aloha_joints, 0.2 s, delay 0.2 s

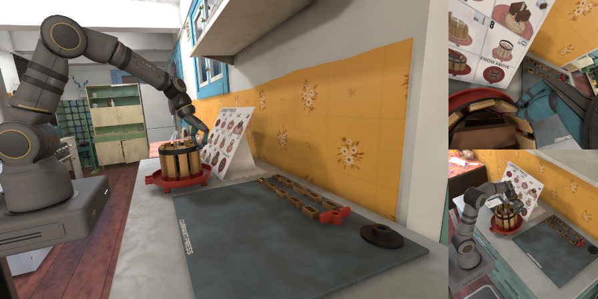R joints 3 20 27 101 -36 53 77, 494 113 141, -19 15 -97, 79 -56 -24, 1, tips 12 30 105, 17 44 105, 1 43 105. Torso joints 561. Base. Camera 358 -641 282, 29 93 -20, 95 -31 -8
[0.057, 0.351, 0.468, 1.759, -0.624, 0.923, 1.342, 0.01, 0.012, 0.030, 0.105, 0.017, 0.044, 0.105, 0.001, 0.043, 0.105, 0.561, 0.000, 0.000, 0.000]

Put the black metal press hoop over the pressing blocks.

[0.056, 0.354, 0.467, 1.756, -0.626, 0.923, 1.343, 0.30, 0.012, 0.019, 0.104, 0.018, 0.056, 0.105, 0.001, 0.056, 0.105, 0.561, 0.000, 0.000, 0.000]
